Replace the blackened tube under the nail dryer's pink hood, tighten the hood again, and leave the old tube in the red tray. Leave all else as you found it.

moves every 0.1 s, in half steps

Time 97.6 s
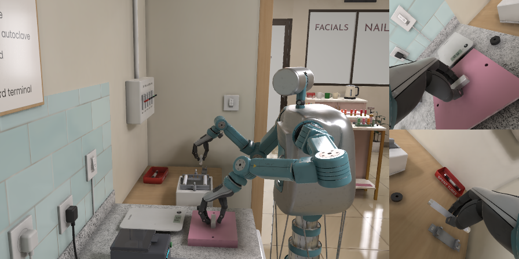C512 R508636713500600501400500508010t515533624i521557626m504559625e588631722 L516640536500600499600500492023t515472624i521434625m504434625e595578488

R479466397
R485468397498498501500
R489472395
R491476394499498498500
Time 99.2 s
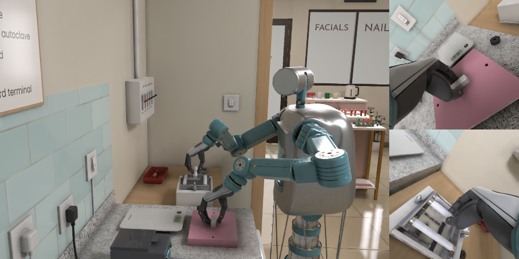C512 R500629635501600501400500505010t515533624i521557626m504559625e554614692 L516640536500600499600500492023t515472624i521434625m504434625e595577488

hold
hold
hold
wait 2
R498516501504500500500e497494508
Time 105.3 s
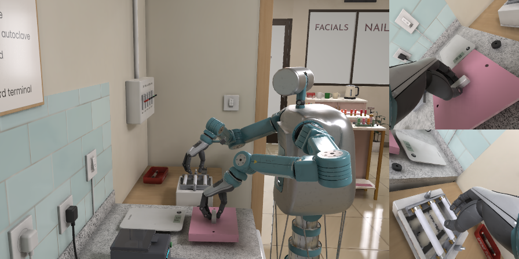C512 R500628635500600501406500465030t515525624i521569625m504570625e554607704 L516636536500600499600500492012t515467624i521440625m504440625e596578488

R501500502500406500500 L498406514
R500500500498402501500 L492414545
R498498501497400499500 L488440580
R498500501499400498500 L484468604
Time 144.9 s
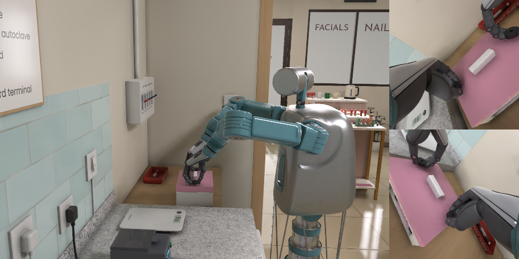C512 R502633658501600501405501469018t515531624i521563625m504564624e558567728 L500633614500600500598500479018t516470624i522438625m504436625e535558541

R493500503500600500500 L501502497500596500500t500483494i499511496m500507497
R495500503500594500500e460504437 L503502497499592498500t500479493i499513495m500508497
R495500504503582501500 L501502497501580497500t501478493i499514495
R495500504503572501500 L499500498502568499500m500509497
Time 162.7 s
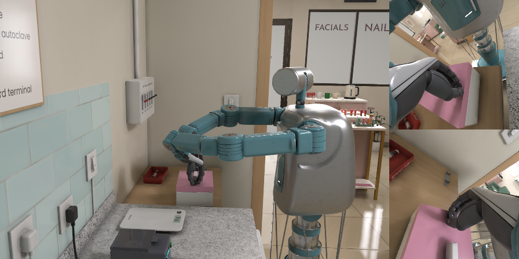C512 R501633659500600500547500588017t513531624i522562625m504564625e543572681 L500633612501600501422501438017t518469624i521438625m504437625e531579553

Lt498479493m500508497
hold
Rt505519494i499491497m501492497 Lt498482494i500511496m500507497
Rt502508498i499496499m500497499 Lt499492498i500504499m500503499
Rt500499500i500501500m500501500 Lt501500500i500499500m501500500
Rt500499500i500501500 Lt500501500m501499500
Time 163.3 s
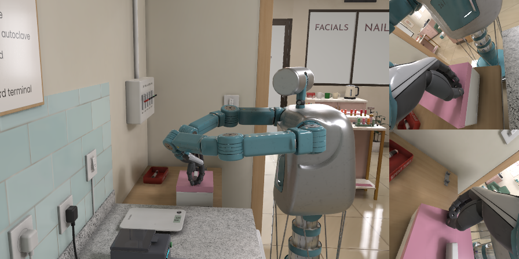C512 R501633659500600500547500588019t513530624i522563625m504565625e543573681 L500633612500600500422500438019t517470624i521437625m504436625e531579554

Rt500498500i500501500m500501500 Lt500501500i500498500m501498500
Rt500498500i500502500m500502500 Lt500502500i500498500m500498500
Rt500495500i500504500m500504500 Lt500504500i500495500m500495500
Rt501490500i500511500m500510500 Lt499511500i500490500m500491500
Rt502490500 Lt498510500i500490500m500491500
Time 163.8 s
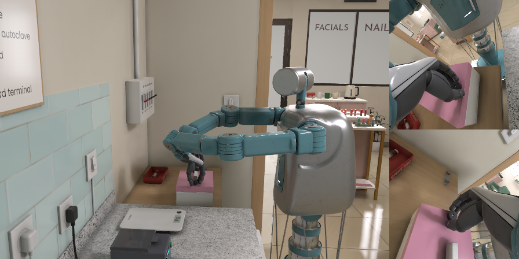C512 R501633659500600500547500588027t513526624i522567625m504569626e543573681 L500633612500600500422500438027t517474624i521433625m504432625e531579554

Li500493500
Rt501497500i499503500
hold
Li500499500
hold
R500498500 L500498500
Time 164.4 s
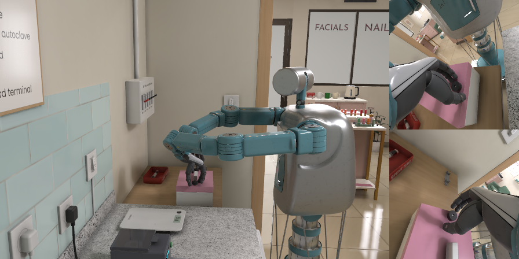C512 R501633659500600500547500588044t515517624i521576625m504577626e543573681 L500633612500600500422500438044t516483624i521424625m504424625e531579554

R502482499 L500480500
R503460501500498500500e500470504 L502460499500498500500
R515446504500490500500e505442520 L515446495500490500500
R533442509500480500500e510422537 L533442489500480500500
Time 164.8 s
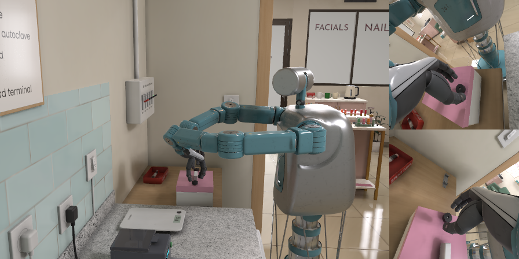C512 R502627659500600500544500590044t515517624i521576625m504577626e543566683 L501627612500600500424500436044t516483624i521424625m504424625e531576551

R551446514500472500500e515414548 L545446484500472500500
R559454517499468498500 L554456479500468500500
R561460518499466498500e532412540 L556462479500466500500
R560460516499466498500e536412530 L555460481500466500500
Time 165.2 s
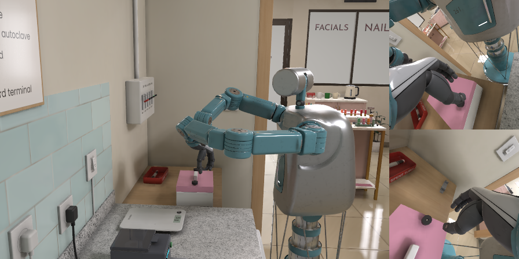C512 R513617662500600500523500597044t515517624i521576625m504577626e547549693 L512617608499600500439499420044t516483624i521424625m504424625e536571534

R556464516500470500500e533432529 L553464482501470497500
R546472514499474498500e524464533 L546472485501474497500
R527482510501484497500 L524484491501484497500
L509494496500494500500
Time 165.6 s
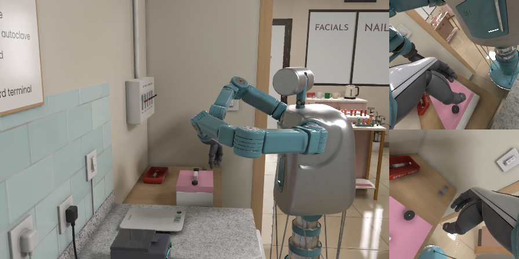C512 R522611665500600500506500600044t515517624i521576625m504577626e553539698 L520611605499600500454500411044t516483624i521424625m504424625e541567524

hold
R500500500500500500500 L500500500500500500500
hold
R500500500
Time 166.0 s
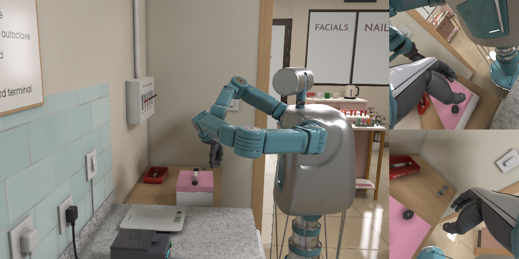C512 R523611665500600500505500600044t515517624i521576625m504577626e553539699 L521611605500600500456500410044t516483624i521424625m504424625e542567523

hold
hold
hold
hold
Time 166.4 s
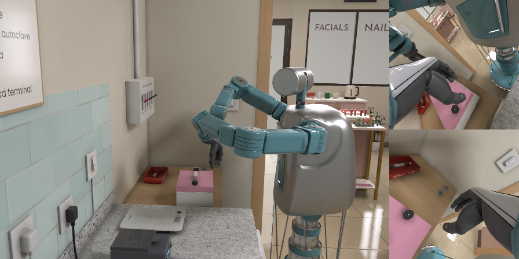C512 R523611665500600500505500600044t515517624i521576625m504577626e553539699 L521611605500600500455500410044t516483624i521424625m504424625e542567523

hold
hold
hold
hold
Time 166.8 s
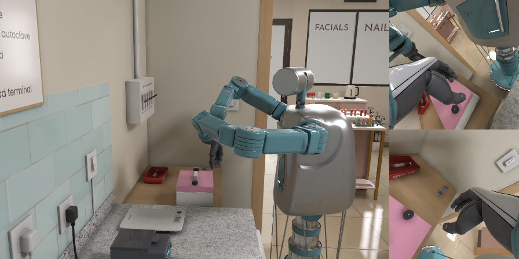C512 R523611665500600500505500600044t515517624i521576625m504577626e553539699 L521611605500600500455500410044t516483624i521424625m504424625e542567523

done
